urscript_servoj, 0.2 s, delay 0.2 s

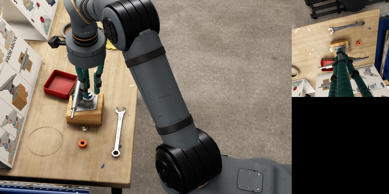R joints 11 44 43 84 -17 62 79, 460 -380 119, 0 0 -100, -49 87 0, 24. Torso joints 822. Camera 317 417 1076, -1 -63 -77, -100 -4 5
servoj([0.1843, 0.7756, 0.7449, 1.4699, -0.2956, 1.0831, 1.3760])
rq_move(206)
set_torso([0.822])

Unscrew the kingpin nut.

servoj([0.1563, 0.8064, 0.7218, 1.5197, -0.2868, 1.0476, 1.3857])
rq_move(207)
